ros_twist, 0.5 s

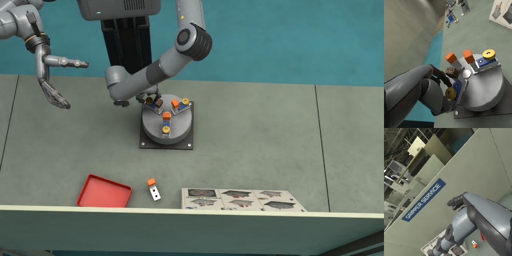R 517 -138 628, 47 85 -22, 81 -52 -28, 96, tips 17 -13 122, 29 106 123, 6 107 125, -18 107 121. L 338 61 146, 0 0 -100, 18 -98 0, 19, tips 17 -22 123, 26 -71 125, 6 -44 75, -13 -40 67. Camera 1108 42 1641, -38 10 -92, 15 99 5

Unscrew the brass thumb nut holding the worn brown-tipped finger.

right_twist: {linear: {x: 0.000, y: 0.000, z: 0.000}, angular: {x: 0.00, y: 0.00, z: 0.00}}
right_gripper: {position: 0.096}
right_thumb: {thumb_x: 0.000, thumb_y: 0.000, thumb_z: 0.000}
right_index: {index_x: 0.000, index_y: 0.000, index_z: 0.000}
right_middle: {middle_x: 0.000, middle_y: 0.000, middle_z: 0.000}
right_ring: {ring_x: 0.000, ring_y: 0.000, ring_z: 0.000}
left_twist: {linear: {x: 0.000, y: 0.000, z: 0.000}, angular: {x: 0.00, y: 0.00, z: 0.00}}
left_gripper: {position: 0.000}
left_thumb: {thumb_x: 0.001, thumb_y: -0.022, thumb_z: -0.003}
left_index: {index_x: -0.002, index_y: 0.025, index_z: -0.004}
left_middle: {middle_x: 0.000, middle_y: 0.000, middle_z: 0.000}
left_ring: {ring_x: 0.000, ring_y: 0.001, ring_z: -0.003}
